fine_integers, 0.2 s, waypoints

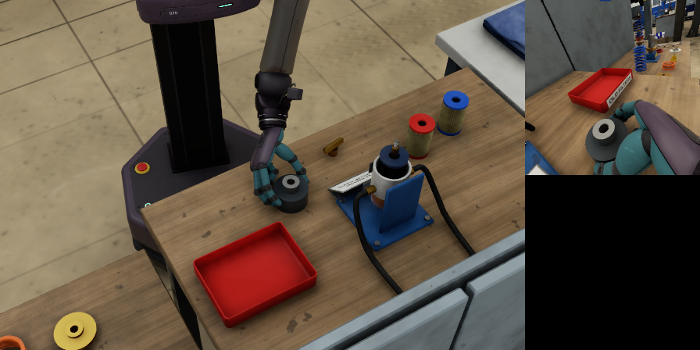R 562 138 30, 65 39 -65, 51 -86 0, 68, tips 16 5 124, 24 88 125, 6 88 125, -10 43 56, -22 41 51. Camera 1494 -103 1238, -63 12 -77, 22 98 -2
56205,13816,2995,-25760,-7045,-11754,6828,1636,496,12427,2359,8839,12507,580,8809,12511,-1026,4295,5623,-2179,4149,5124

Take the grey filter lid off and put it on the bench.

56208,13805,2963,-25760,-7033,-11728,7419,1637,148,12427,2355,9344,12507,581,9264,12509,-1040,4325,5607,-2118,4097,5186
